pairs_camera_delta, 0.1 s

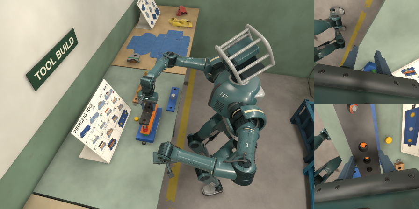R -51 21 1273, 1 67 74, -98 -16 16, 56. L 37 292 1060, 0 46 89, -100 4 -2, 42. Base. Camera 1122, -2 -67 -74

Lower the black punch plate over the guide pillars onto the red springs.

R: position x=+2 y=+2 z=+0 rotation rx=+0.1 ry=+0.1 rz=-0.5 grip=-10 | L: position x=+1 y=+0 z=+0 rotation rx=+0.0 ry=-0.1 rz=+0.1
